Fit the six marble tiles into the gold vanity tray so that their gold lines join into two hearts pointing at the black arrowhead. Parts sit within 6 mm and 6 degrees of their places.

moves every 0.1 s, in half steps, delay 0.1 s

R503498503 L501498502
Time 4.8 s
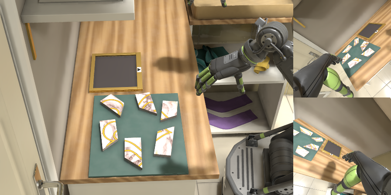C543 R551692577499600499401500515096t515488623i521606624m504606625r487607622l472604602e590658649 L553701478500600500599500484096t515512623i521394624m504394625r487393622l472396602e624698437

hold
Li501500500r500511501l500502501
Li502500500m501500500r500542494l502524507
L504496501i502500500m502500500r502563467l506554496
Lr503549448l507560468
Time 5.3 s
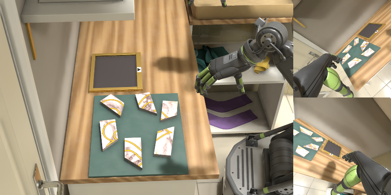C543 R551692578500600499401500515096t515488623i521606624m504606625r487607622l472604602e590658649 L553702478500600500599500484096t515512623i523395624m505394625r487425619l473412608e624698437

Ll505537455
Ll501510466
hold
Lr500500498l500498495
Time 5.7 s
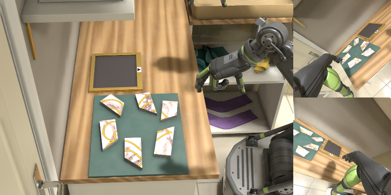C543 R551692578499600499401500515096t515488623i521606624m504606625r487607622l472604602e590658649 L553701478500600500599500484096t515512623i523394624m506394625r490460571l479462564e624698437

R502498500 Lr500499496l501499497 B503499500
B512497502
Lr500500498l500500499 B523494503
Lr500500499 B534491505
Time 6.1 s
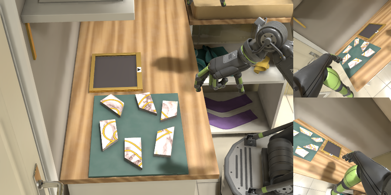C543 R550691578499600500401499514096t515488623i521606624m504606625r487607622l472604602e588658650 L552701478500600500599500485096t515512623i523394624m506394625r490460567l479461560e623698437

L488502507 B543489506
B551488507
B555487507
B555486507
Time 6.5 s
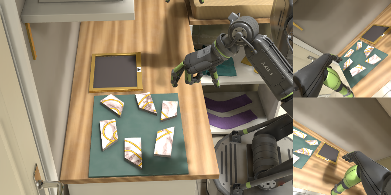C543 R529692584499600499401499513096t515488623i521606624m504606625r487607622l472604602e569658656 L533701485500600500599500487096t515512623i523394624m506394625r490460566l479461560e608698444

B553486507
B550488507
B544489506
B536491505
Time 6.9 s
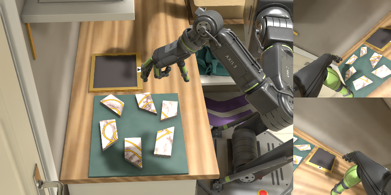C543 R507692590500600499401500511096t515488623i521606624m504606625r487607622l472604602e545658663 L513701491500600500599500489096t515512623i523394624m506394625r490460566l479461560e588698452

B525494503
B513497502
hold
hold
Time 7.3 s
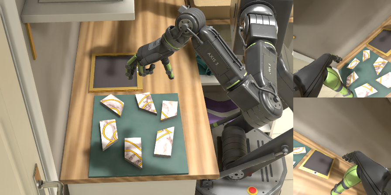C543 R497692592500600499400500510096t515488623i521606624m504606625r487607622l472604602e533658666 L504702493500600500599500490096t515512623i523394624m506394625r490460566l479461560e578699456

hold
hold
hold
hold
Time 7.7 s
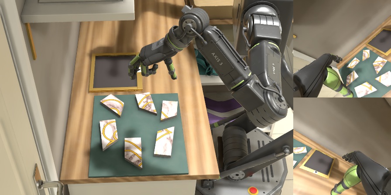C543 R499692592499600500400499510096t515488623i521606624m504606625r487607622l472604602e533658666 L505701493500600500599500490096t515512623i523394624m506394625r490460566l479461560e579698456

hold
hold
hold
hold
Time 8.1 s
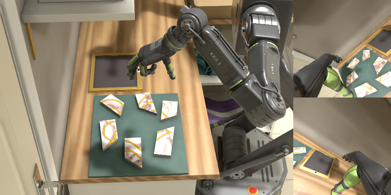C543 R498692592500600499400500510096t515488623i521606624m504606625r487607622l472604602e533658666 L505701493500600500599500490096t515512623i523394624m506394625r490460566l479461560e579698456

R501494502 L497504503t500490501i500514501m500511500
R501486502 L489512503500498500500t500488501i500515501m500512500
R501468502e512474495 L472534504500494500500t500486501i500512500m500512500
R503454503e520460495 L455556506499490502500t500489500m500511500
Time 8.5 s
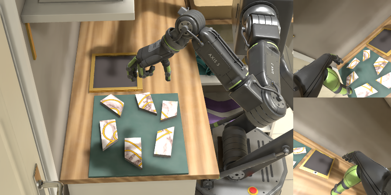C543 R498690592500600499400500510096t515488623i521606624m504606625r487607622l472604602e533657666 L503704493500600500600500491080t515502624i523409625m506404625r490460566l479461560e579698456

R504452501e519462493 L442578506499486502500t500495500i501505500m500505500
R504458501 L433594508499484502500t500496500m500505500
R501470502 L429604506499484504500t500491500i500505500m500504500r500500499l500500499
R501484502 L430610505499484504500t500499500i500501500m501500500r499500500l501500500
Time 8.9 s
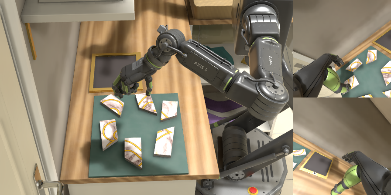C543 R498681592499600499400499510096t515488623i521606624m504606625r487607622l472604602e537650665 L489723494500600500600500501065t515493624i524414625m506413625r490460566l479461560e578691455

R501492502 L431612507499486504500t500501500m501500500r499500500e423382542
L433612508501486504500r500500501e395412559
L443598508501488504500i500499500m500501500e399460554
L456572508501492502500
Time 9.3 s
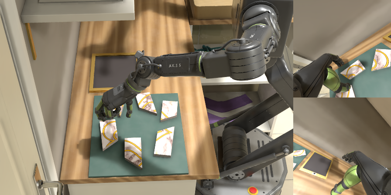C543 R498680592499600499400500510096t515488623i521606624m504606625r487607622l472604602e537649664 L475747495500600499599501512063t515492625i524415625m507414625r490460566l479461560e563666464

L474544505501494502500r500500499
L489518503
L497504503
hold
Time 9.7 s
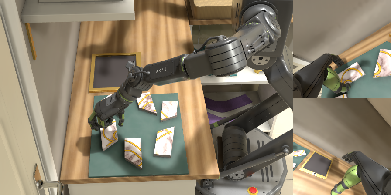C543 R498680592499600500400499510096t515488623i521606624m504606625r487607622l472604602e537649664 L469756496499600500599501515063t515492625i524414625m507414625r490460566l479461560e552666469

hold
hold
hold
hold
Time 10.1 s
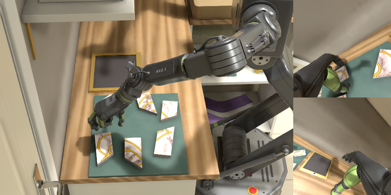C543 R498680592499600499400499510096t515488623i521606624m504606625r487607622l472604602e537649664 L469756496498600500599502515063t515492625i524414625m507414625r490460566l479461560e551667469

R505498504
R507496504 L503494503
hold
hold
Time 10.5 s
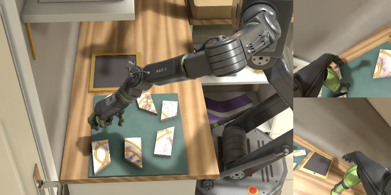C543 R499679592499600499400499510096t515488623i521606624m504606625r487607622l472604602e537649665 L469756496498600500599502515063t515492625i524414625m507414625r490460566l479461560e551667469

hold
L502496501
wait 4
L502494492498498501500
L500486479497496503500
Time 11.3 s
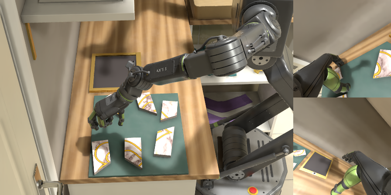C543 R499679593499600499400499510096t515488623i521606624m504606625r487607622l472604602e537649665 L469756496498600500599502515063t515492625i524414625m507414625r490460566l479461560e551667469

L500478465496494505500
L501472448494492507500
L505466435492490506500
L507464425492488506500
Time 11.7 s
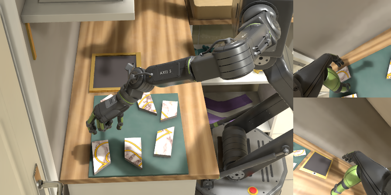C543 R499679593499600499400500510096t515488623i521606624m504606625r487607622l472604602e537649665 L469751486495600496598506520063t515492625i524414625m507414625r490460566l479461560e556667467

L510464422492488506500e545518476
L516468417492486506500e550530473
L520474416493486504500e550538473
L523482421495486503500
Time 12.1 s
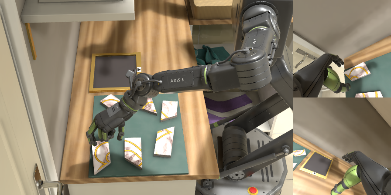C543 R499679593499600499400500510096t515488623i521606624m504606625r487607622l472604602e537649665 L471744468491599490595512529063t515492625i524414625m507414625r490460566l479461560e566671461

L527492431498488501500
L525504445500490500500e534560483
L521512458502492499500e527570487
L516520473503496497500e516570494
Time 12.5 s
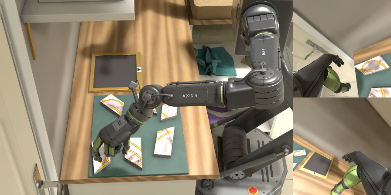C543 R499679592499600499400499510096t515488623i521606624m504606625r487607622l472604602e537649665 L475744454491599488592513537063t515492625i524414625m507414625r490460566l479461560e576682456

Re501496498 L509524492506500495500e507570498
L500526508506504493500e497574503
L491528522506508493500e490570507
L482522534506510495500e478562512
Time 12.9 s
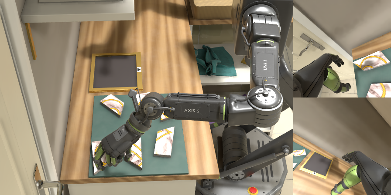C543 R498679593499600499400500510096t515488623i521606624m504606625r487607622l472604602e537649665 L476750453495600493593507536063t515492625i524414625m507414625r490460566l479461560e578697456

L477518543506512495500e473554515
L473512548505514497500
L473506550505516497500
L473502548504516499500
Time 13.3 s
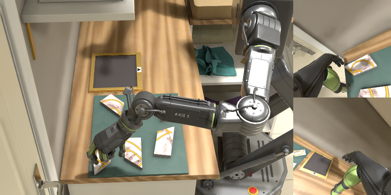C543 R498679593499600499400499510096t515488623i521606624m504606625r487607622l472604602e537649665 L470754462497600497596503527063t515492625i524414625m507414625r490460566l479461560e572710459

L477498543502514499500
L481498536501512498500e475514514
L485494529502510501500
L492494521
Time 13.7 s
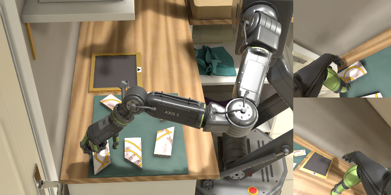C543 R499679593499600499400499510096t515488623i521606624m504606625r487607622l472604602e538649665 L465754471499600499598501517063t515492625i524414625m507414625r490460566l479461560e565715463

L499496512500502500500
L501496504
hold
hold
hold
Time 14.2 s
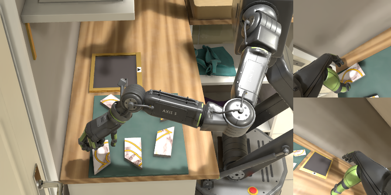C543 R499679593499600499400499510096t515488623i521606624m504606625r487607622l472604602e537649665 L464754472499600500599502516063t515492625i524414625m507414625r490460566l479461560e563716463

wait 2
L501508502
L501520502
L501530504500502500500
L501530504
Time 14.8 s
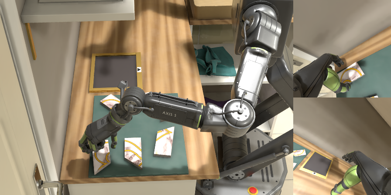C543 R499679593499600499400499510096t515488623i521606624m504606625r487607622l472604602e537649665 L464757472499600500599501515063t515492625i524414625m507414625r490460566l479461560e564717464

L501528502
L501522502t500496500i500505500m500505500
L502514501
L502508501t500496500i500505500m500505500
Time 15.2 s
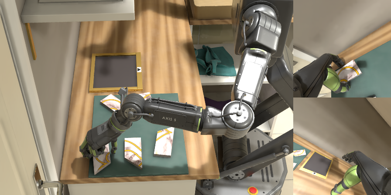C543 R499679593499600499400499510096t515488623i521606624m504606625r487607622l472604602e537649665 L464764473499600500599501515059t515491625i524417625m507417625r490460566l479461560e564719465

L503504503t500496500i500505500m500505500
L503500503t500496500i500505500m500505500
Lt500501500i500505500m500505500
Lt500496500i500501500m500501500
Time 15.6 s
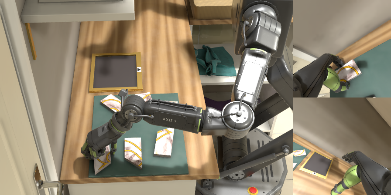C543 R499679593499600499400499510096t515488623i521606624m504606625r487607622l472604602e537649665 L464765473498600500599502515051t515488625i524422625m507422626r490460566l479461560e564720465

L502494501t501489499i499502500m500503499r500500498l500500498
L502486501t501483498i499504499m500505498r500500497l500500497
L501474502i499506499r500500497
L500460506499500502500t501485498i500509499m499509498r500500497l501500497
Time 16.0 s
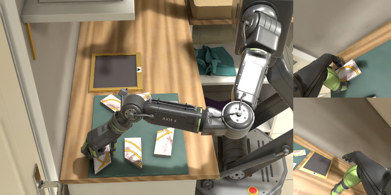C543 R498679592499600499400500510096t515488623i521606624m504606625r487607622l472604602e537649665 L464763473499600500599501515049t515486624i523422625m507422625r490460564l479461557e564720465

L502454515r500500497
L498458541r500500497l501499498
L496468570499502502500t500485498r500500497l500500498
L494482600499504502500
